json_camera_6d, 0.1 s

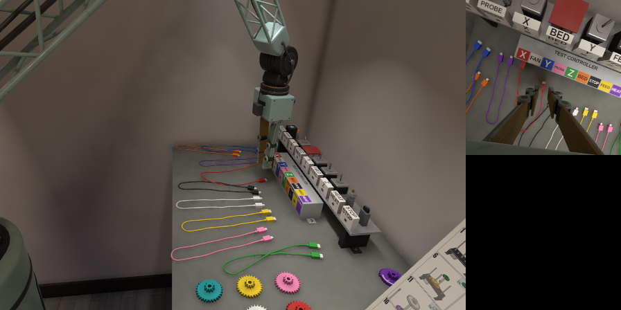R 110 17 1055, -7 89 46, 39 45 -81, 26. Base. Camera 573, 8 -89 -45
{"arm": {"position": [0.110, 0.017, 1.055], "rotation": [0.919, -0.117, 0.376, 0.386, 0.447, -0.807], "gripper": 0.026}, "base": [0.000, 0.000, 0.000]}

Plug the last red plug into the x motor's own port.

{"arm": {"position": [0.097, 0.049, 1.066], "rotation": [0.917, -0.117, 0.381, 0.391, 0.446, -0.805], "gripper": 0.026}, "base": [0.000, 0.000, 0.000]}
